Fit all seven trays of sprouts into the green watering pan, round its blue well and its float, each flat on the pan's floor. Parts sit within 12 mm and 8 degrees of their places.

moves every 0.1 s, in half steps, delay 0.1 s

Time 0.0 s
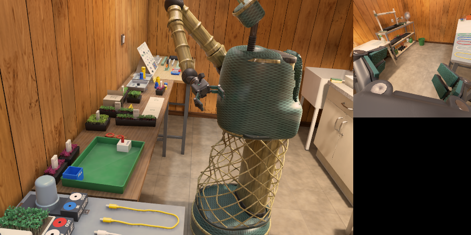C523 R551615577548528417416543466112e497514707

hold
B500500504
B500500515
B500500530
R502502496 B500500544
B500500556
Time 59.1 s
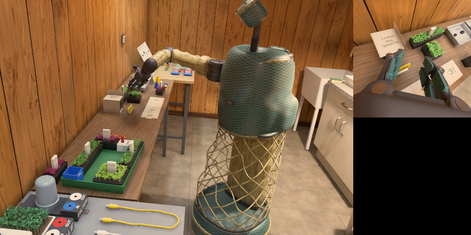C523 R439642710453573549573500569050e495605798

R517498548502518500500e535452521
R520498562502524500500e546458528
R533496594500536500500e572458539
R543498621500544500500e597454549
R548500631500546500500e607460546
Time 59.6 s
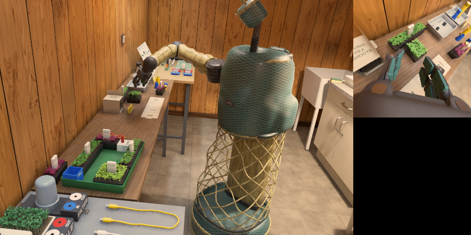C523 R446642730467573560587500549050e508595806

R552500630500546500500e615470545
R554498630500544500500e616474537
R556500630502542500500e615480533
R558500627502538500500e616478525
R561504623500536500500e618478518
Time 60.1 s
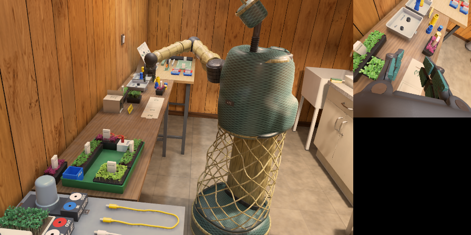C523 R460642766493573568600500510050e539586817

R564508613500532500500e609484512
R560512599500526500500e596480505
R548520584502522500500e565440491
R536526572502520500500e536404479
R524526555500516500500e515412478
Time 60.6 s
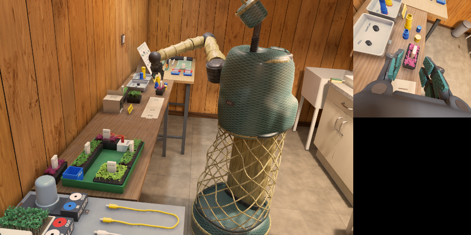C523 R475646795511572568599501483050e566577819

R516522542500512500500e506440483
R508518531e501472490
R505516522e506492497
R503508510
R503502504
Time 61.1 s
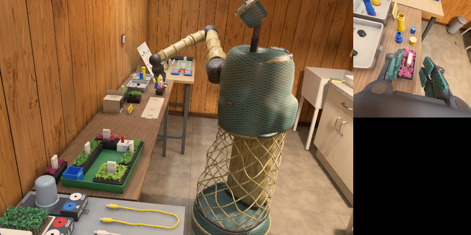C523 R478652805516572567597500476050e568563815

R500500500
hold
hold
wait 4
R500500498
hold
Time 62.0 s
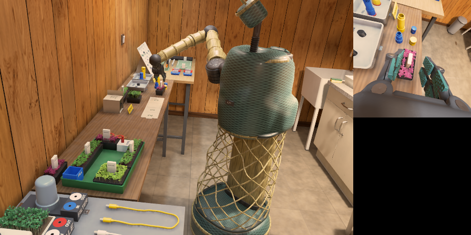C523 R478652805516572567597500476050e569563815

hold
R500500502500500500484
R504512518500496500500
R507528533500494500500
R507540535498492500500
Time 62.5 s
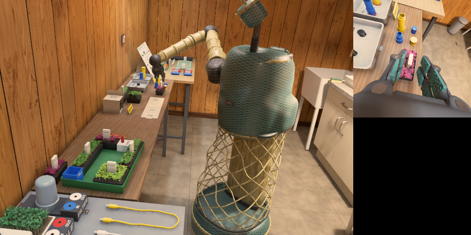C523 R478653807515572567597500478034e569564815

R506546527e504504501
R505538520500496500500
R504526514
R503514506
R502504502
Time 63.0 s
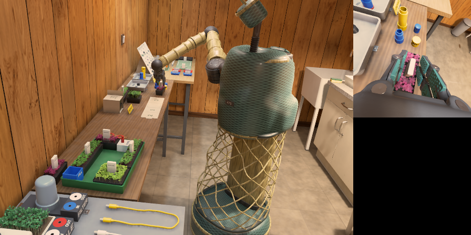C523 R479664814513573568598500482034e570565815

hold
R500498498500500500474
hold
hold
hold
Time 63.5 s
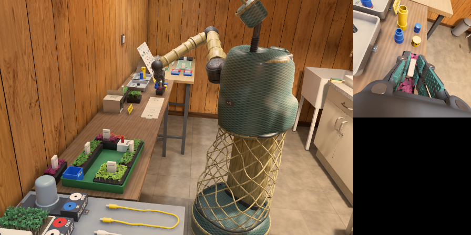C523 R479665814513573568598500482012e570565816

hold
hold
R502480500500500500490
R502460500
R502440498
R501422496e527474490
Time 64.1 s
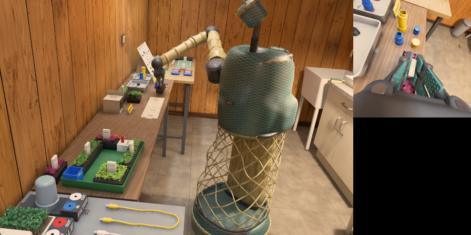C523 R479659815513573567598500482012e572564815

R501404492e526466486
R498392482502498500500e524466487
R483400450502490500500e503474490
R464418416500480500500e477482493
R439452395500472500500e441494500
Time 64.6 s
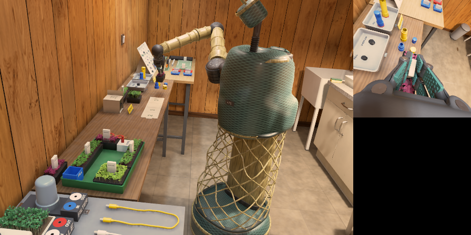C523 R477633806509573568599500488012e579557812

R423484389502468500500e410506504
R418500384502464500500e398514504
R425502377500460500500e399520499
R432500372498456500500e403524497
R436498367498454500500e404524495
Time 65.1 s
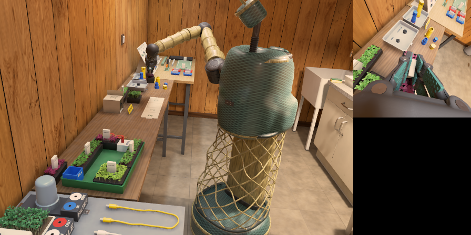C523 R457630775486573567598499520012e557558812

R436498367500452502500e402530491
R435500365500450502500e399538487
R438502367500450500500e401540485
R442504369498450500500e405542481
R444502368498450500500e406546476
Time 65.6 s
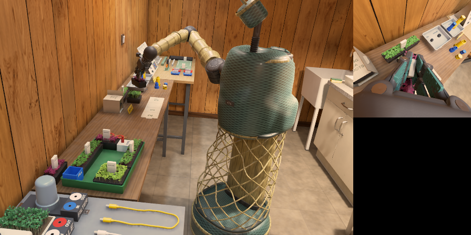C523 R440629739459573555579499561012e529567809

R450500366500448500500e405550472
R455500359500448502500e403558467
R458500356498450502500e404564463
R462500356498452500500e401574451
R464500355498454500500e399580443
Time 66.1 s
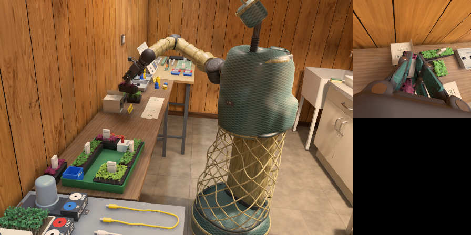C523 R427629702439573530544499590012e503581801

R470500355498458502500e396590429
R477500358500464502500
R485498371500478502500
R491498388500490502500e410594401
R494498398e419590392
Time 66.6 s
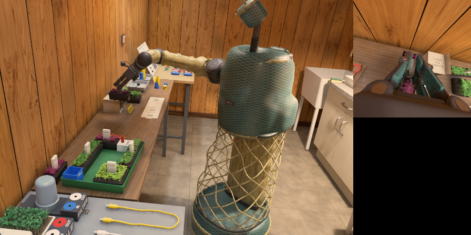C523 R420629666432573511516500599012e474606780

R498500397e424584383
R499498391e429572374
R502498393
R505498406e455518405
R507498420e465484424
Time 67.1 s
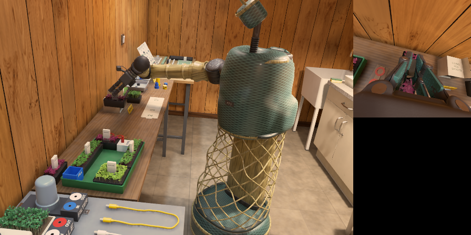C523 R419630637432573511515499599012e454627748

R508496422e469468432
R510498410e467460420
R512500397e466456410
R517498387e468454395
R521496374e472456381
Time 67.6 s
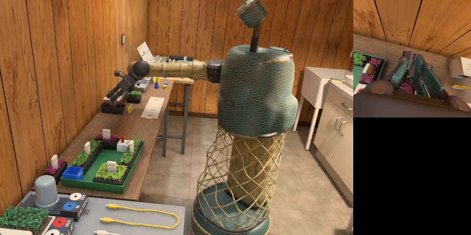C523 R422630612432572511515499599012e445619724

R528496365e478456370
R536500362e486450367
R541500367
R538504378
R528516395
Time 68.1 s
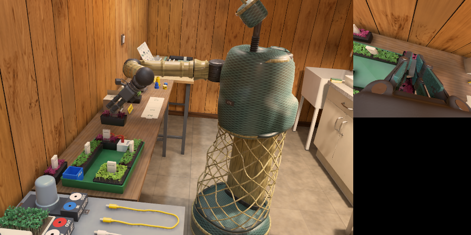C523 R430630576432572511515499599012e440607689

R513536419
R504550443
R500552470
R498546488
R500536498
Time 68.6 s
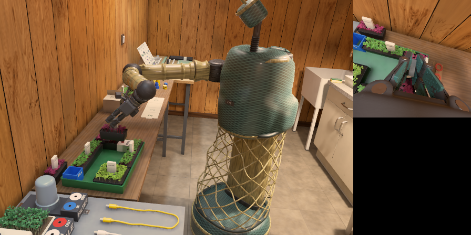C523 R433641559432572511515499599012e442610669

R500524500
R500512500
R500506500
hold
hold
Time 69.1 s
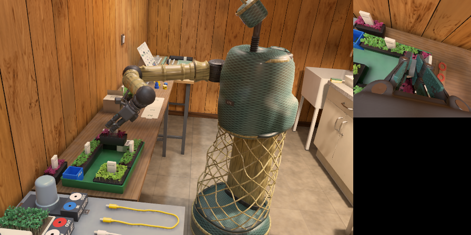C523 R432646559432573510515500599012e442613669

R502498500
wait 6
R502498500
R504498499
hold
hold
hold
R500512502e499488504
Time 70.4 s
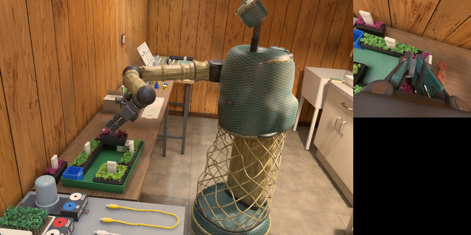C523 R433646559432573510515500599012e442613669

R501528504500502500500e497480508
R501534504e498472502
R500534502e498470502
R502534502
R503534504e498474500
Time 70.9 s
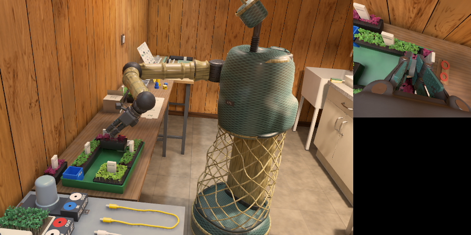C523 R432653560432572511515500599012e441608670

R501536508
R503528508
R503526508
R500516502
R502508500
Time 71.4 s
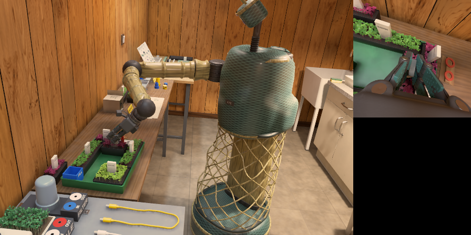C523 R433662561432573511515500599012e441607671

hold
hold
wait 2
R500498500500500500520
hold
hold
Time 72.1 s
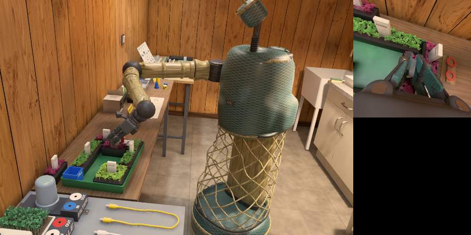C523 R433663561432573511515500599012e441607671

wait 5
R500500500
hold
hold
R506480499
R512458498500500500536
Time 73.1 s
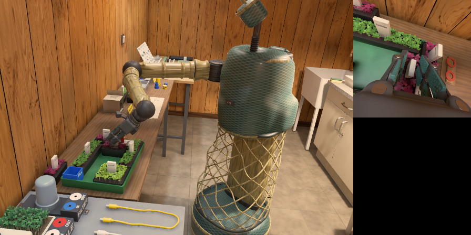C523 R433663561432573511515500599032e441607671

R516434500
R519422506e512344496
R510420533e513326522
R503418568500500500500e510364561
R489444596e499442599
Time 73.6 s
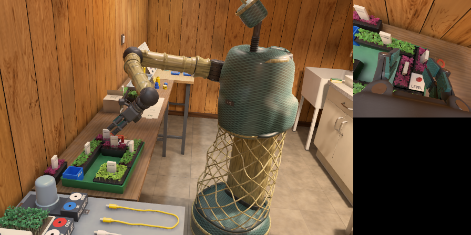C523 R436645565431572510515500599068e442587672

R472484605
R466504604502500500500
R474502604502498502500
R480500608
R478500608500498500500
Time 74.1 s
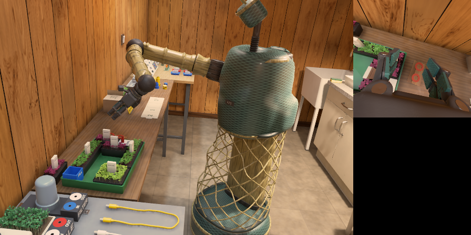C523 R429641594431572509513500599068e442580701

R476502606
R478502606e524526618
R482500605e530530617
R484500605500498502500
R484500605
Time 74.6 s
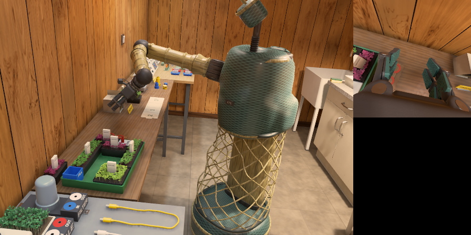C523 R423641623431572508512500599068e448585734

R486500607500498502500
R488500607
R488500607502498500500
R490500606
R492500606500498502500
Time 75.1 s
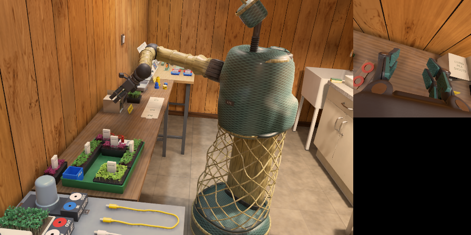C523 R419641653430571506509500600068e464596767

R494500606
R498500605500498502500
R498500607
R500500607500498502500e605554579
R500500607e609546572
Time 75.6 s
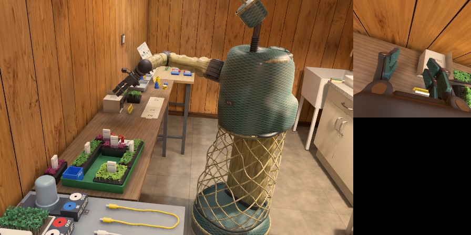C523 R418642683429570505507500600068e489612793

R502500607e610540566
R504498606500498502500e612542555
R506500606
R508500606
R508500606500498500500
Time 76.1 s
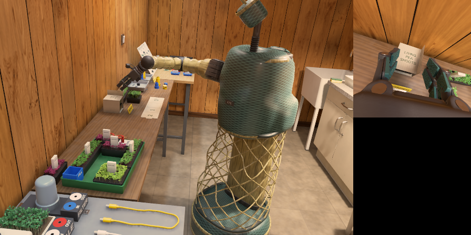C523 R419642713428569504506500600068e520624810

R508500606500498502500
R510500606
R512502605500498502500
R512506603e596518511
R509514594e582512507
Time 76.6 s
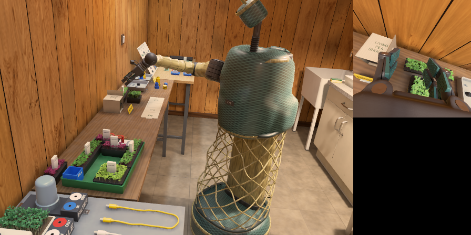C523 R421642743427569502503500600068e549634817

R501524583e565512503
R492530564e545510502
R488532544500500500500
R488526528
R490518515
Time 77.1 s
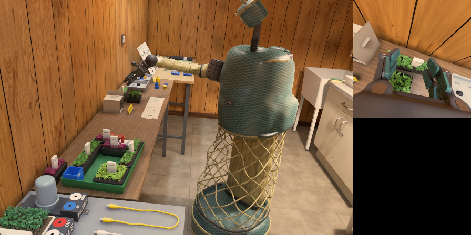C523 R420650761427569502503500600068e564637817

R495510509
R499504504
R500502500
R500500498
hold
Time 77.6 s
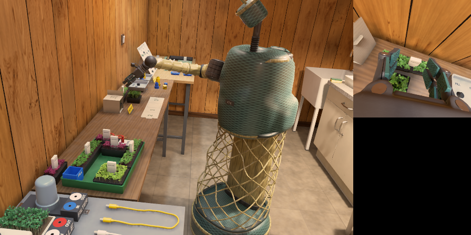C523 R419652763427569502503500600068e565638817

hold
R487504510
R472512520500498502488
R468524518
R471534512
R475536505
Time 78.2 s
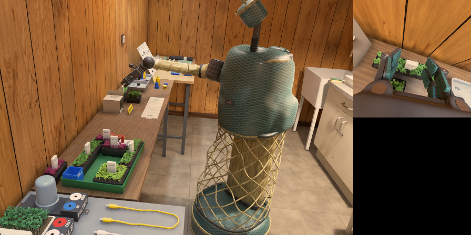C523 R414655767427568502502500600057e563638817

R480536501
R486528500
R492520497
hold
R500500498
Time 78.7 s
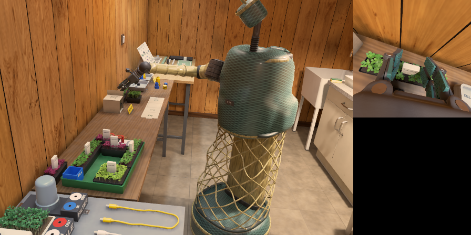C523 R409664768427568502502500600056e560640817

hold
R502498498500500500473
R502498498
hold
hold
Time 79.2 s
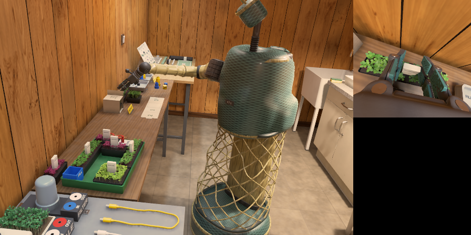C523 R409664767427568502502500600035e560640817

hold
hold
hold
R502498500500500500490
hold
hold
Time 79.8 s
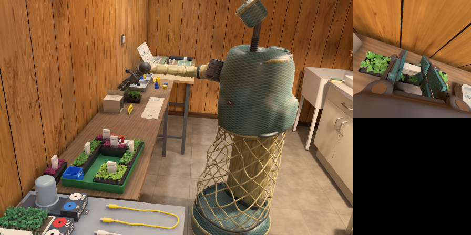C523 R409664767427568502502500600035e560640817

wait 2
R500482500
R500460500
R502438498
R503418496
R503398490
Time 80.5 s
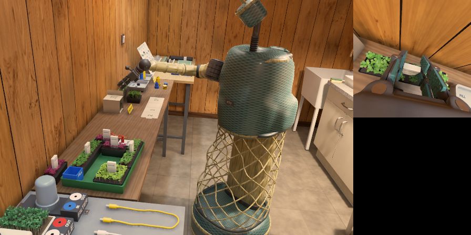C523 R408657768427569502502500600035e559638817

R503386479
R507396445
R510414410
R511448384502502502500
R511476369
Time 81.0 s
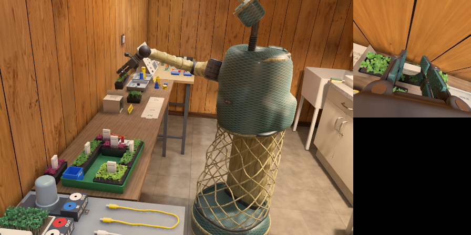C523 R409632758427569502503501600035e548631817

R510492363
R510496365500500500500
R509498370
R507498372500502500500
R507500372
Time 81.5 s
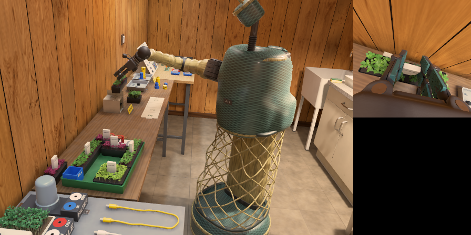C523 R411629723427568503504500600035e523624812

R507500372
R507500374
R505500376500502498500
R504500378
R503502376500502500500
